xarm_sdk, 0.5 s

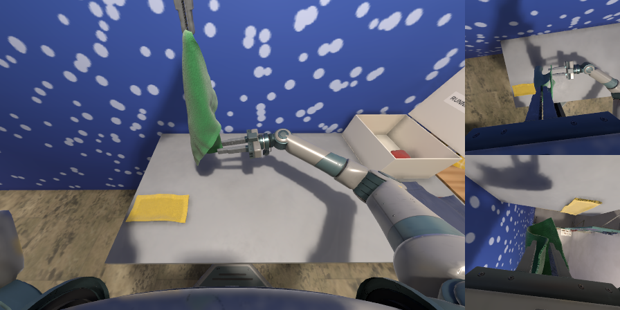R 596 51 210, -2 98 -17, -100 -2 0, 32. L 611 107 611, 0 0 -100, 2 -100 0, 4. Base. Head 0 49. Camera 135 0 691, 66 0 -75, 0 -100 0
right.set_servo_cartesian([596.3, 51.4, 209.9, -178.7, 80.1, -87.7])
right.set_gripper_position(212)
left.set_servo_cartesian([610.6, 107.5, 610.9, -179.8, 0.1, 1.0])
left.set_gripper_position(28)
base.move(0.0, 0.0, 0.0)
head.move(0.1, 48.7)

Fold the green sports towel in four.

right.set_servo_cartesian([596.6, 51.6, 209.9, -179.3, 80.1, -88.3])
right.set_gripper_position(136)
left.set_servo_cartesian([610.6, 107.3, 611.1, -179.8, 0.1, 0.9])
left.set_gripper_position(0)
base.move(0.1, -0.1, 0.0)
head.move(0.1, 48.6)
